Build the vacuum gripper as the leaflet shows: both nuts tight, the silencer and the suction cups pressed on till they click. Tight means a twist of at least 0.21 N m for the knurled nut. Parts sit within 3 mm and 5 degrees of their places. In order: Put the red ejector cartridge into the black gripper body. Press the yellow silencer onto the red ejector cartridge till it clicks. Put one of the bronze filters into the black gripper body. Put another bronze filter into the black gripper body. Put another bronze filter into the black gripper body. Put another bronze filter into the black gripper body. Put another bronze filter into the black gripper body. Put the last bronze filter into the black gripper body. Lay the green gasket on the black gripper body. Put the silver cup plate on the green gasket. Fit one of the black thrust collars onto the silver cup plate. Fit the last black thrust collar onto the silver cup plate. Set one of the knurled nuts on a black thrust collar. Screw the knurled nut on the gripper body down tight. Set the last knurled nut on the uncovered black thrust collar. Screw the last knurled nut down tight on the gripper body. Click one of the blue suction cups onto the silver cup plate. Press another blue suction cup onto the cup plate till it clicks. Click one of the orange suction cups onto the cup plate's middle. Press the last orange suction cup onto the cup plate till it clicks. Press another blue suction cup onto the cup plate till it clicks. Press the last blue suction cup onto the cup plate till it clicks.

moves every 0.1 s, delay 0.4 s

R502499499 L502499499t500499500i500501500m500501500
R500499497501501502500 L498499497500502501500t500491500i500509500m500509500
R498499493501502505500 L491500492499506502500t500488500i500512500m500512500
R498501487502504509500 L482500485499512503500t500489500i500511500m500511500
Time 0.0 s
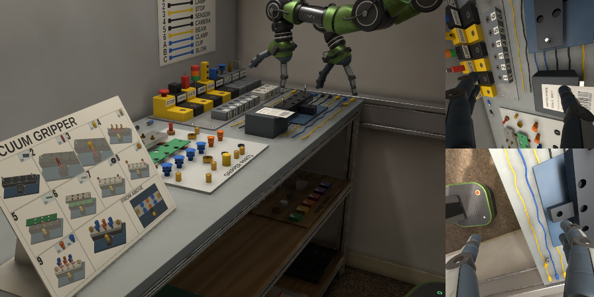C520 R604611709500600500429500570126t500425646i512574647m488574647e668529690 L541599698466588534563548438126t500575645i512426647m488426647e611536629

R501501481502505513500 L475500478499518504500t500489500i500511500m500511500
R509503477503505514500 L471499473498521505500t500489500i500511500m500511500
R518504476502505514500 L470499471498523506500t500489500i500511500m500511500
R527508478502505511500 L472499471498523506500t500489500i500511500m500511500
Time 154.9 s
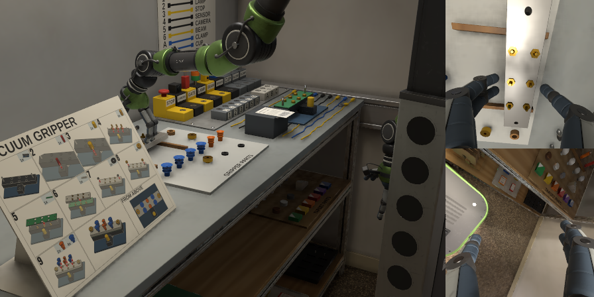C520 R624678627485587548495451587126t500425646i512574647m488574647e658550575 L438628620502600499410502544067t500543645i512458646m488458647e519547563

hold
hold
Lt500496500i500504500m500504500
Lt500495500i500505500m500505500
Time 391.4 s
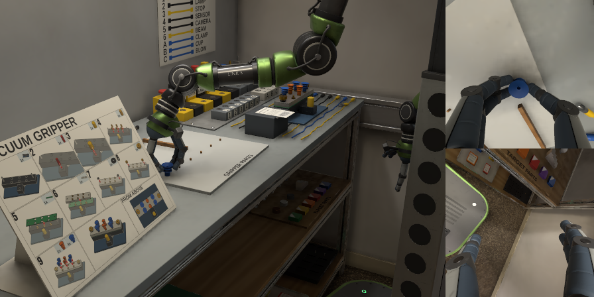C520 R654678678485587548495451587126t500425646i512574647m488574647e687550627 L465633577505600503417506445021t500520645i512481646m488481647e562558585

Lt500491498i500502499m500506499
Lt500495499i500502499m500504499
hold
Li500503499m500505498
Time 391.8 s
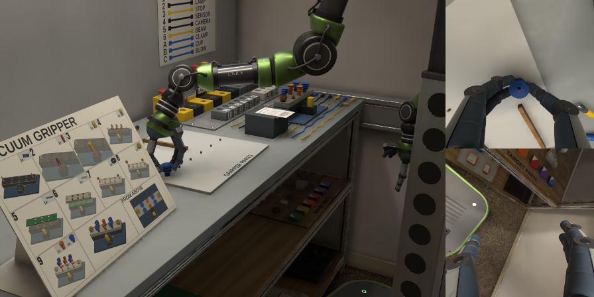C520 R654678678485587548495451587126t500425646i512574647m488574647e687550627 L465633577505600503417506445021t500520646i512484647m488481647e562558585

L501492500t500494498i500504499m500506498
L501481500
L501464501
L503449503500501500500i500503499
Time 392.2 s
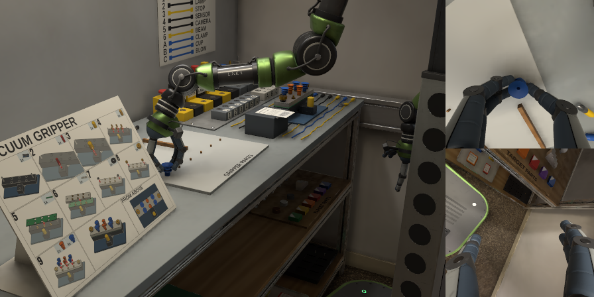C520 R654678678485587548495451587126t500425646i512574647m488574647e687550627 L465633577505600503417506445018t500518645i512483646m488482647e562558585

L506439508
L511436514500502500500t500493498i500504499m500506498
L519443524m500507498
L527454535500502499500t500492497i500505499m500508498
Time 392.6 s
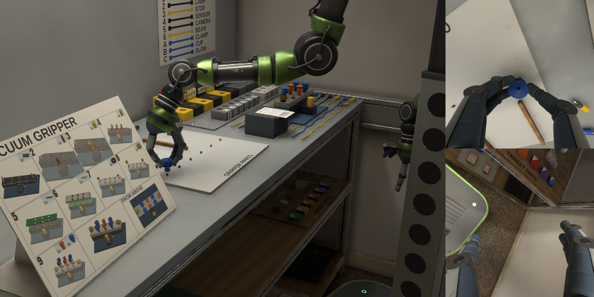C520 R654678678485587548495451587126t500425646i512574647m488574647e687550627 L465628576505600503417506445018t500518645i512484646m488482647e563558585

L534468545500502499500
L538482552500502499500
L540492555i500505498
L542498556501502499500
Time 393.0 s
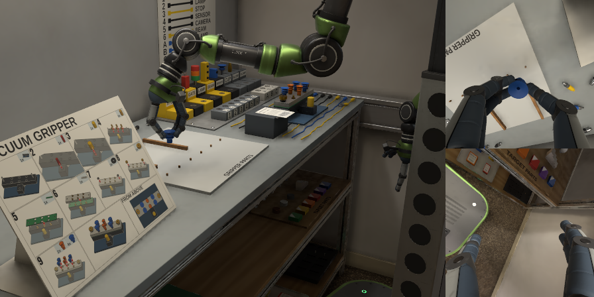C520 R654678678485587548495451587126t500425646i512574647m488574647e687550627 L468608581504600503416505446017t500518645i512484646m488482646e567559585

L542499555
L541499555501502499500
L541500555500502500500
L541500556500502500500
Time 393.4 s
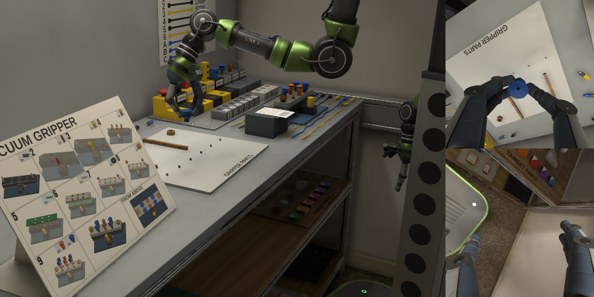C520 R654678678485587548495451587126t500425646i512574647m488574647e687550627 L478600594505600503415505448017t500517645i512484646m488482647e575560587

L541500556
L541500556501502499500
L541500555501502499500
L541500555501502499500
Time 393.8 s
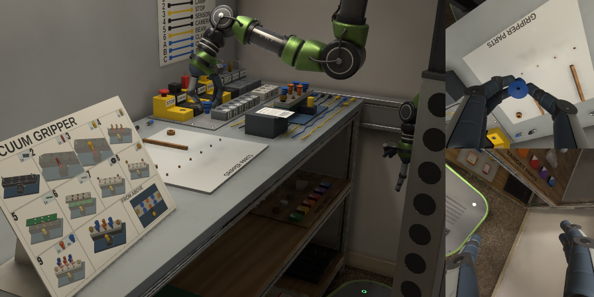C520 R654678678485587548495451587126t500425646i512574647m488574647e687550627 L493600615505600503414506450017t500517645i512484646m488483647e582561587

L541500556501502499500
L540500556
L540499556501502499500
L540499556
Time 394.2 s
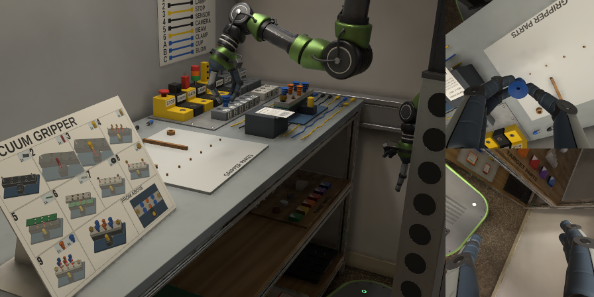C520 R654678678485587548495451587126t500425646i512574647m488574647e687550627 L504600632505600502413505452017t500517645i512484646m488483647e584561587

L541499556500502499500
L541500556500502499500
L541500556
L541499555501502500500
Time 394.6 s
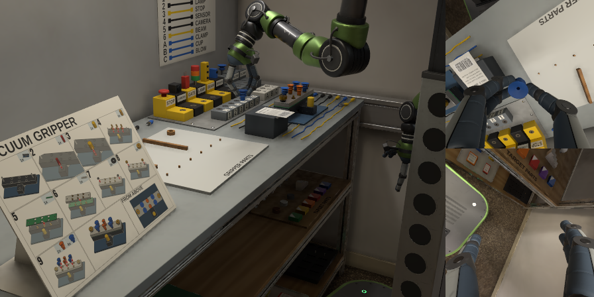C520 R654678678485587548495451587126t500425646i512574647m488574647e687550627 L518600651505600503412505453017t500517645i512484646m488483647e582561592

L541499555501502500500
L541499555
L541499555500502499500
L541499555
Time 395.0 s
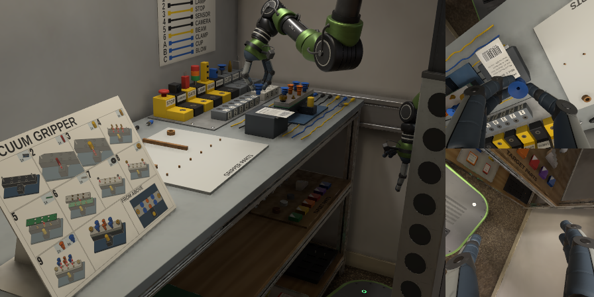C520 R654678678485587548495451587126t500425646i512574647m488574647e687550627 L533600672505600502411505455017t500517645i512484646m488483647e580559601

L541500555t500493498m500509497
L540501555501501500500
L539507553
L537518549
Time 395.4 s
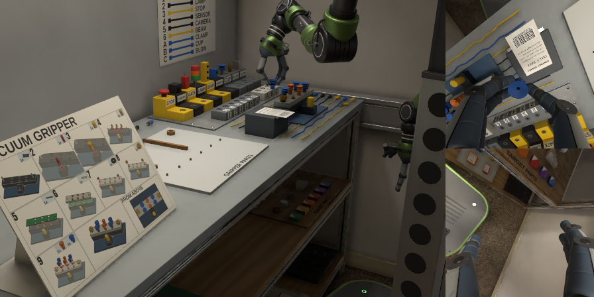C520 R654678678485587548495451587126t500425646i512574647m488574647e687550627 L546600691505600502410505457017t500517645i512484646m488483647e580556614

L530527538
L519530523
L509525510501500499500
L503515502
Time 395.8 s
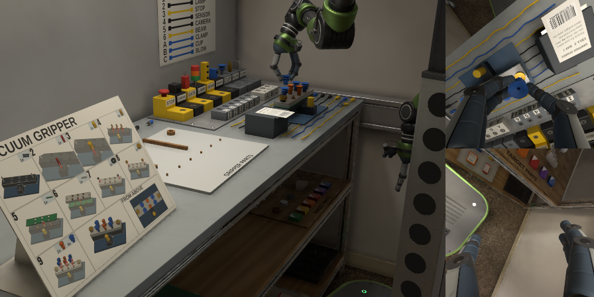C520 R654678679485587547495451587126t500425646i512574647m488574647e687550627 L559601710505600502409505458017t500518645i512484646m488483647e582549630

hold
hold
hold
hold
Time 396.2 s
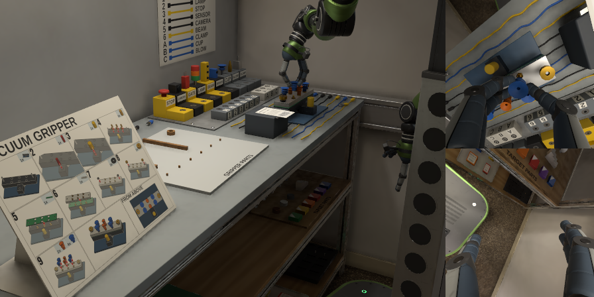C520 R654678679485587547495451587126t500425646i512574647m488574647e687550627 L567610720505600502409505459017t500518645i512484646m488483647e584542641

hold
hold
hold
hold
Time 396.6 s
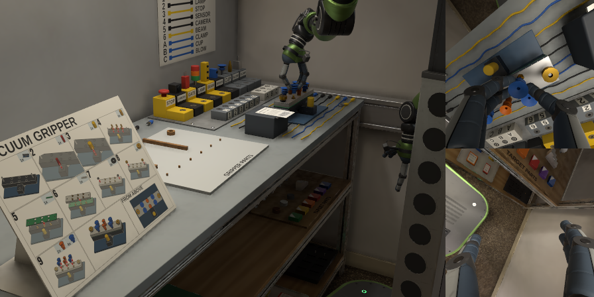C520 R654678678485587547495451587126t500425646i512574647m488574647e687550627 L567612720506600502409506459017t500518645i512484646m488483647e584542641

L499499498
hold
hold
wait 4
L500500498
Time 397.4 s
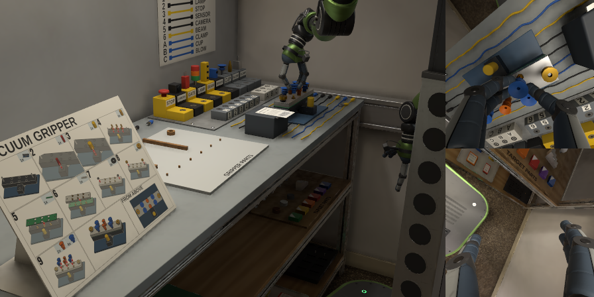C520 R654678679485587547495451587126t500425646i512574647m488574647e687550627 L567612720506600502409506459017t500518645i512484646m488483647e584542641

L500501497501500501500
L500502497502500501500
L501503498
L500504498
L500505499
L500506499
L500506499
L500506499
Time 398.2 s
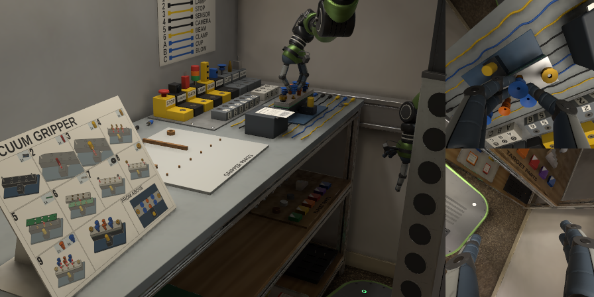C520 R654678679485587547495451587126t500425646i512574647m488574647e687550627 L567612720505600503409506459017t500518645i512484646m488483647e584543640

L500506498
L500505498
hold
hold
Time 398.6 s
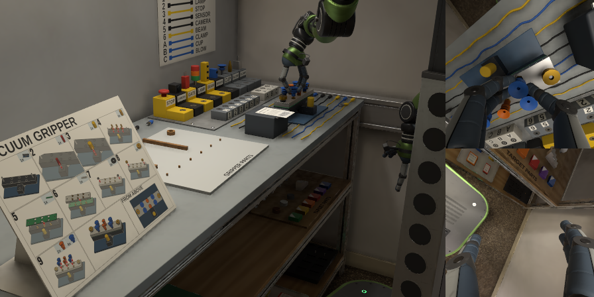C520 R654678679485587547495451587126t500425646i512574647m488574647e687550627 L567615720505600504409506459017t500518645i512484646m488483647e584543640

hold
L500501498t500496499i500502500m500505499
L500499498t500501500i500500501m500501500
Lt500502500i500498500m500498500
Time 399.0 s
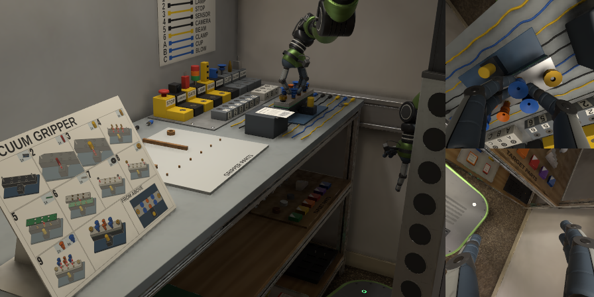C520 R654678678485587547495451587126t500425646i512574647m488574647e687550627 L567616720505600504409506459017t500518645i512484646m488483646e584543640

L500498498t500503500i500497500m500497500
L500488498t500504500i500496500m500496500
L499474498t500499500i500500499m500501500
L494458497t500507500i500492500m500493500
L487447495500500501500t500517500i500482500m500484499
L472451491499500501500t500524500i500475500m500476499
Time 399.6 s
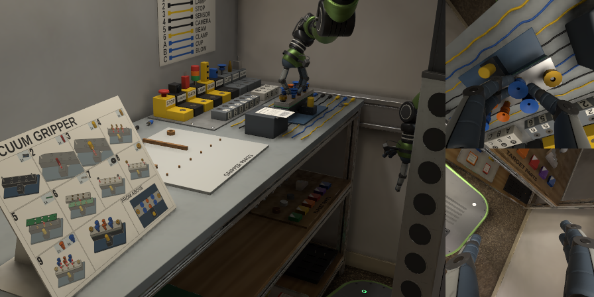C520 R654678679485587547495451587126t500425646i512574647m488574647e687550627 L567616720505600504409506459022t500520645i512482646m488480647e584543640

L458460487498500502500t500523500i500477501m500478500
L445472484i500486500m500486500
L439479483498500502500t500507500i500493500
L437483482498500502500
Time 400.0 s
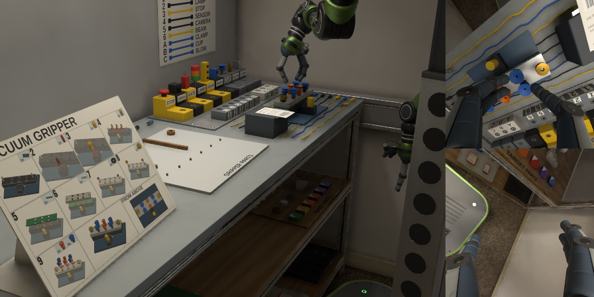C520 R654678679485587547495451587126t500425646i512574647m488574647e687550627 L564602719504600504409506459043t500531646i512471647m488470647e584544638

L439485482498500503500
L449487485
L461490488499500502500
L477494493
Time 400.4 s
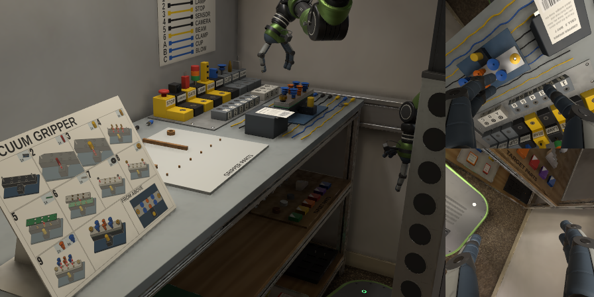C520 R654678679485587547495451587126t500425646i512574647m488574647e687550627 L546593714503600502409503459078t500549646i512453647m488453647e578545636

L489497496
hold
hold
hold
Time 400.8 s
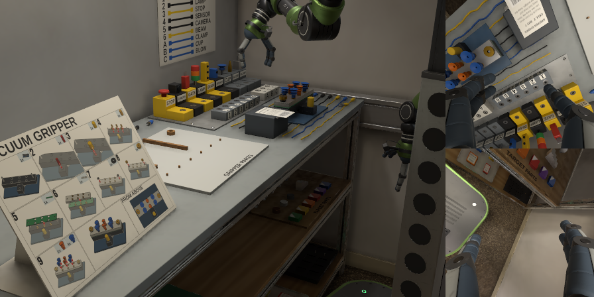C520 R654678678485587547495451587126t500425646i512574647m488574647e687550627 L530589710501600500409501459079t500549646i512452647m488453647e572545635

hold
hold
L501499499
hold
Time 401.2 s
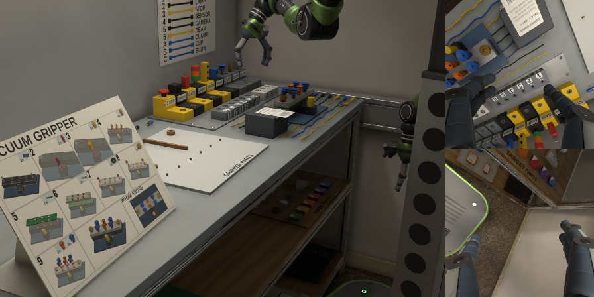C520 R654678678485587547495451587126t500425646i512574647m488574647e687550627 L528589709500600500409500459079t500549646i512452647m488453647e570545635

hold
hold
hold
hold
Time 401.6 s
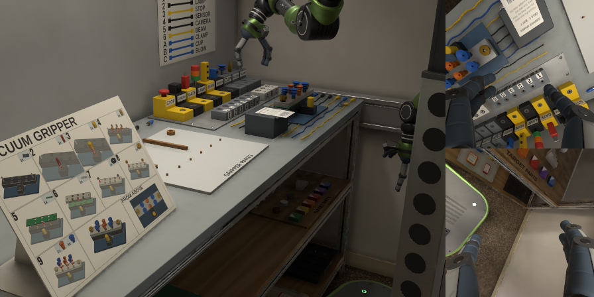C520 R654678678485587547495451587126t500425646i512574647m488574647e687550627 L528589709500600500409500459079t500549646i512452647m488453647e570545635

hold
hold
hold
hold
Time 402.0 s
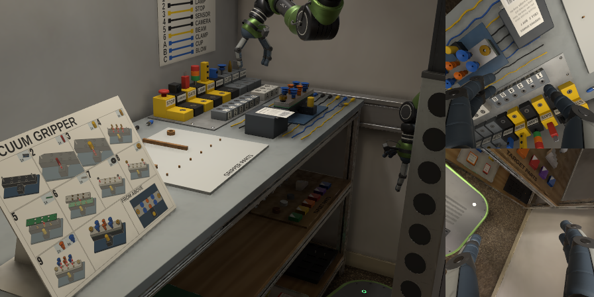C520 R654678678485587547495451587126t500425646i512574647m488574647e687550627 L528589709500600500409500459079t500549646i512452647m488452647e571545635

done
